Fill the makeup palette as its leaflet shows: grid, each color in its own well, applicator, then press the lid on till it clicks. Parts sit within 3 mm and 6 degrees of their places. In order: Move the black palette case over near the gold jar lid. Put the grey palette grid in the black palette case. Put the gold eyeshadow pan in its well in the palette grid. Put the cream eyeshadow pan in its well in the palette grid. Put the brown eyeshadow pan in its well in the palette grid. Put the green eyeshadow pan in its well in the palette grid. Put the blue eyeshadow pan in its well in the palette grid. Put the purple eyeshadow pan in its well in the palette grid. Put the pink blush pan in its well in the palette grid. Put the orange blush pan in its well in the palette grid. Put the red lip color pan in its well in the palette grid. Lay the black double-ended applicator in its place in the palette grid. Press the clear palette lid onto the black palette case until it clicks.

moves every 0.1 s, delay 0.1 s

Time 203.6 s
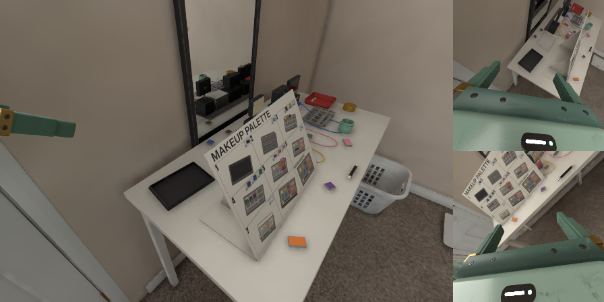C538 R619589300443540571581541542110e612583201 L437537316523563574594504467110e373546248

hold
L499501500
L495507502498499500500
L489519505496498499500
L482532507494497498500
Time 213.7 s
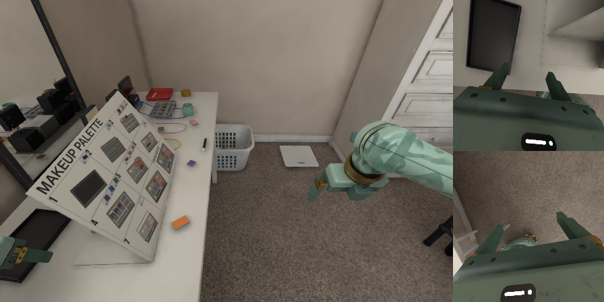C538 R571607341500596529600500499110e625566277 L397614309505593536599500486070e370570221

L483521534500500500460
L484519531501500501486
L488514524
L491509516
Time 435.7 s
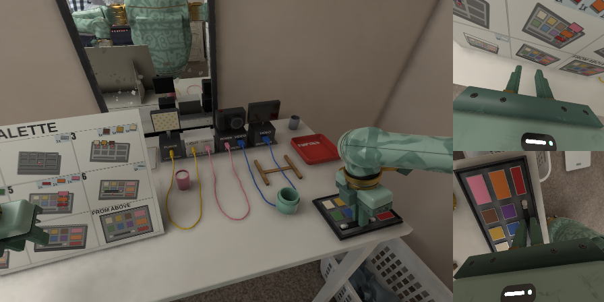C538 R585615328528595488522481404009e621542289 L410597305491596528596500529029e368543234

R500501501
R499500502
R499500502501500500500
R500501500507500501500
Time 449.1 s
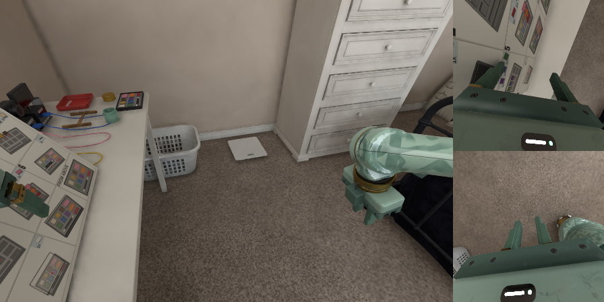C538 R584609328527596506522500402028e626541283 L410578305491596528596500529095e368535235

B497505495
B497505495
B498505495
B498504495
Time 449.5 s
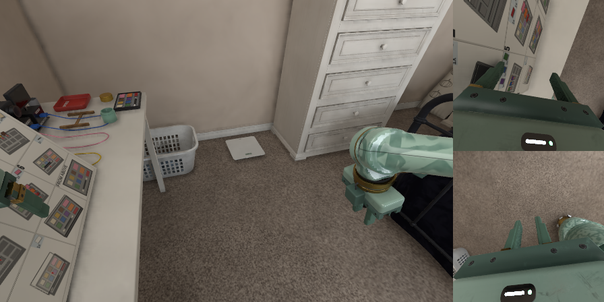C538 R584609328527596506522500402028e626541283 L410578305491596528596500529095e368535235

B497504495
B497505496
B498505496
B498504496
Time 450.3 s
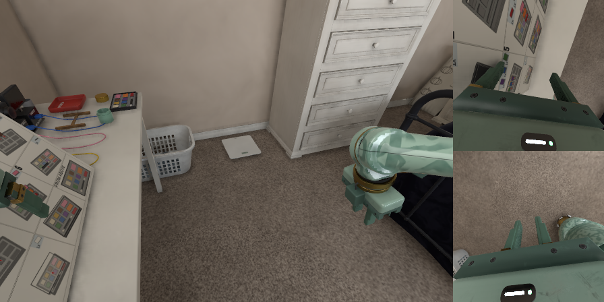C538 R584609328527596506522500402028e626541283 L410578305491596528596500529095e368535235

B498503497
B499503497
B499503497
hold
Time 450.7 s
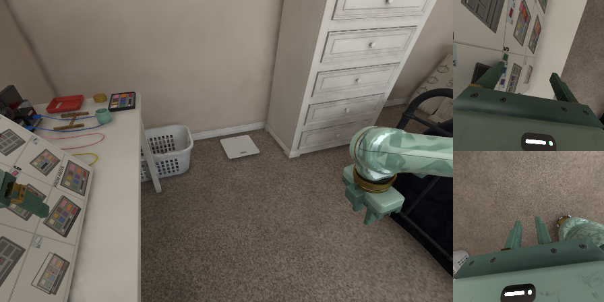C538 R584609328527596506522500402028e626541283 L410578305491596528596500529095e368535235

B499502498
hold
B499501498
B499501499
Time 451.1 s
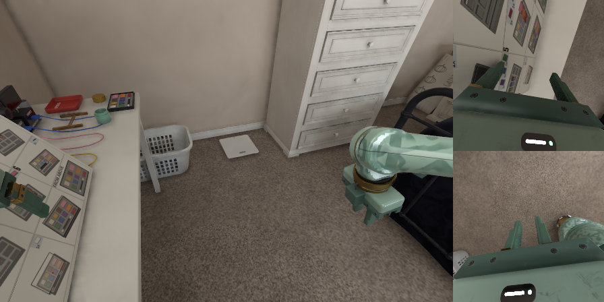C538 R584609328527596506522500402028e626541282 L410578305491596528596500529095e368535235

hold
hold
hold
B499501499
B499502498
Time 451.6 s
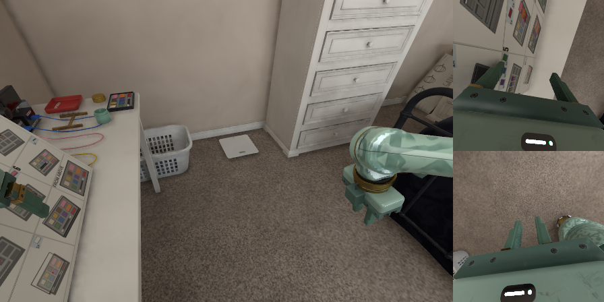C538 R584609328527596506522500402028e626541282 L410579305491596528596500529095e368535235

B499503497
B498504496
B497505495
B497506494
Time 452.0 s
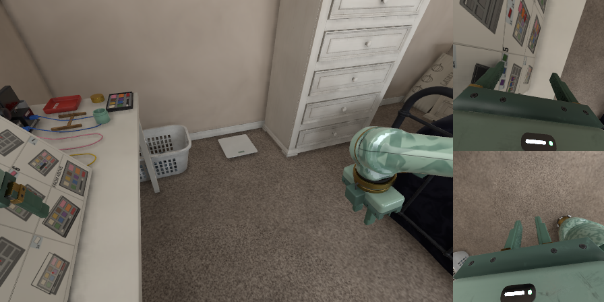C538 R584609328527596506522500402028e626541282 L410578305491596528596500529095e368535235

B497506493
B496507493
B496508492
B496509491
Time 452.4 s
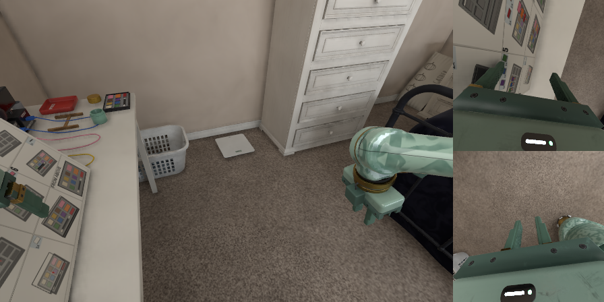C538 R584609328527596506522500402028e626541282 L410578305491596528596500529095e368535235

B495509491
B495509491
B495509491
B495510491
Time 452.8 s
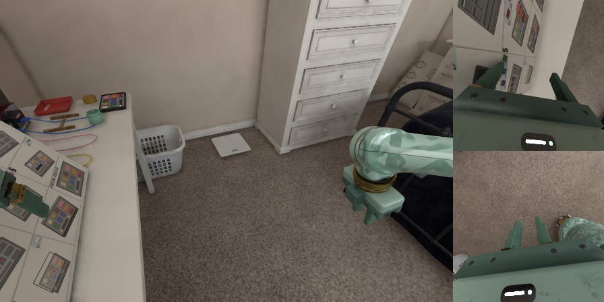C538 R584609328527596506522500402028e626541282 L410578305491596528596500529095e368535235

B495510490
B495509490
B495509491
B496509491
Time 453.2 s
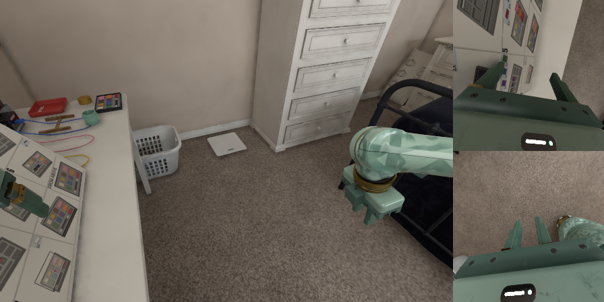C538 R584609328527596506522500402028e626541282 L410578305491596528596500529095e368535235

B496508492
B496508492
B496507493
B497506494
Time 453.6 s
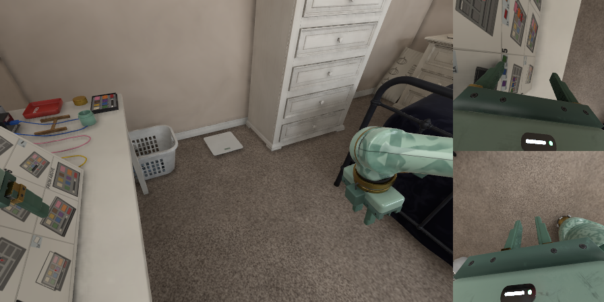C538 R584609328527596506522500402028e626541282 L410578305491596528596501529095e368535235

B497506495
B497505495
B498504496
B499503497
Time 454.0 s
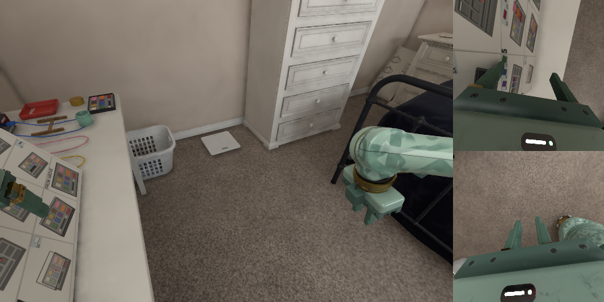C538 R584609328527596506522500402028e626541282 L410578305491596528596500529095e368535235

hold
B499501499
B496506494
B493514486
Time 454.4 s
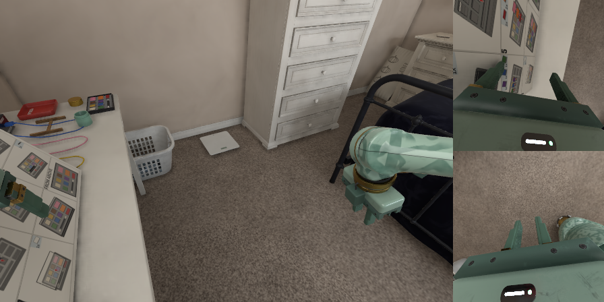C538 R584609328527596506522500402028e626541282 L410578305491596528596501529095e368535235

B491518481
B492515485
hold
hold
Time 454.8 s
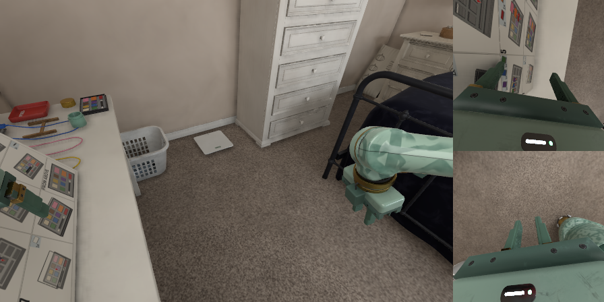C538 R584609328527596506522500402028e626541283 L411578305491596528596500529095e369535235

hold
hold
hold
hold
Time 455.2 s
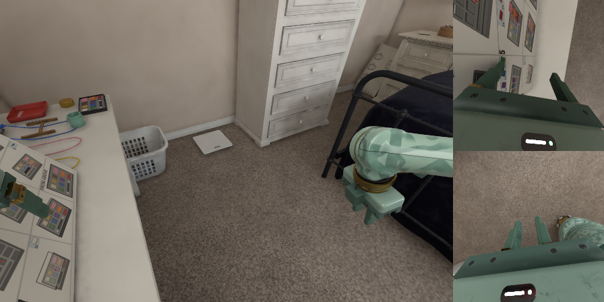C538 R584609328527596506522500402028e626541282 L410579305491596528596500529095e368535235

hold
L500487500500499500500
L500474500500498500500
L497462501500496500500
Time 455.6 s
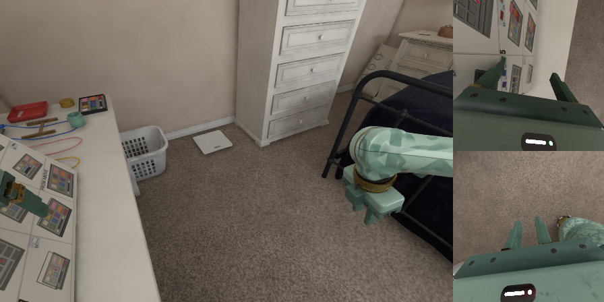C538 R584609328527596506522500402028e626541282 L410577305491596528595500530095e369534235

L491454503500494500500
L482448505501491501500
L472448506501488501500
L461455506501486501500
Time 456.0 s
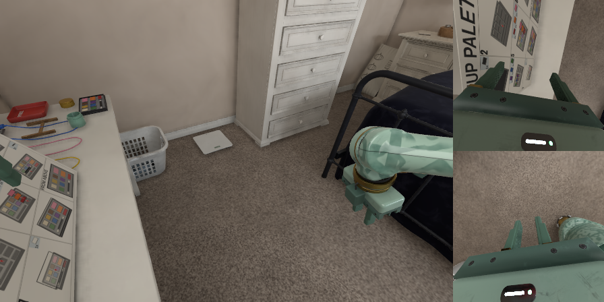C538 R584609328527596506522500402028e626541282 L406558306488595528592500538095e370526236

L452465506500485501500
L443480506500486501500
L439492505501487501500
L436498504501487501500
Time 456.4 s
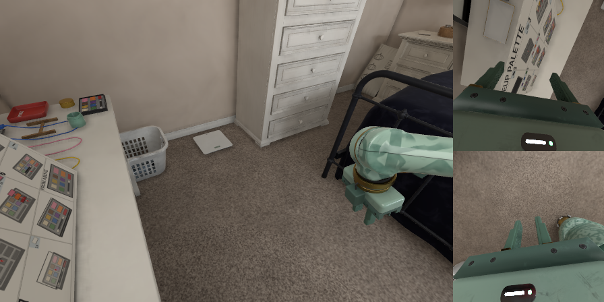C538 R584609328527596506522500402028e626541282 L387543310482595525583500556095e371520235

L436501504501488502500
L437507504501487502500
L440514503501487502500e499507504
L448528503501489502500e498510503
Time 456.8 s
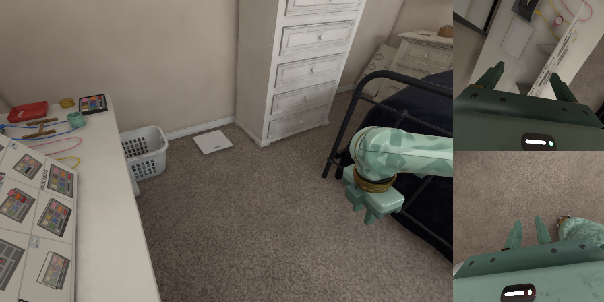C538 R584609328527596506522500402028e626541282 L360543312478595522571500571095e370523235

L457542503501490502500
L469553503501492502500
L480559503501494502500
L486562502500495501500
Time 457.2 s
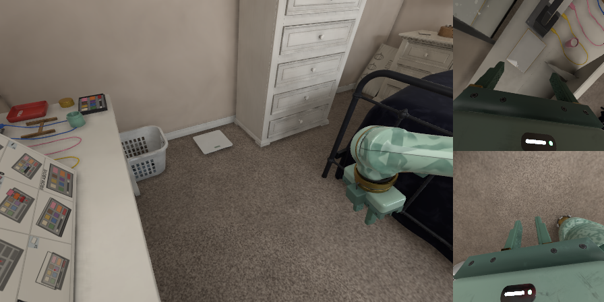C538 R584608328527596506522500402028e626541282 L342558314474595519559500580095e369529235

L489562502500495501500
L489563502501496501500
L489562501501496501500
L490560501501496501500e502518505
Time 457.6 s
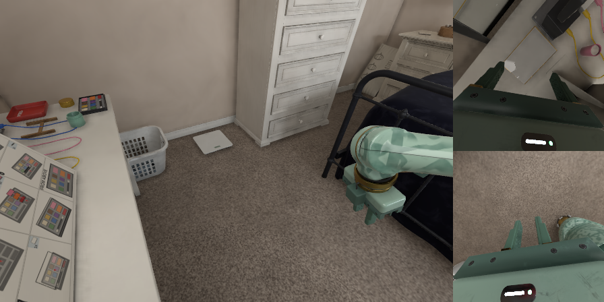C538 R584608328527596506522500402028e626541282 L336585315472594517553500585095e368539235

L491554502501496501500
L494541501501497501500
L496528500500498501500
L498514500
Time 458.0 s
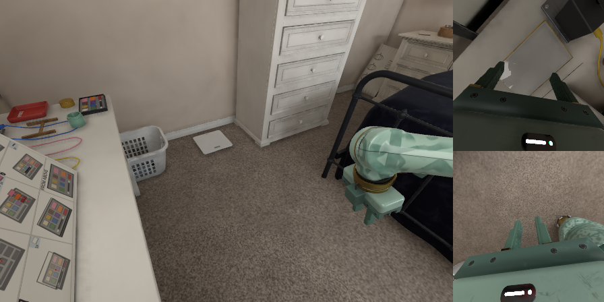C538 R584609328527596506522500402028e626541282 L332607316470594516547500588095e370547238

L499505499
hold
hold
hold
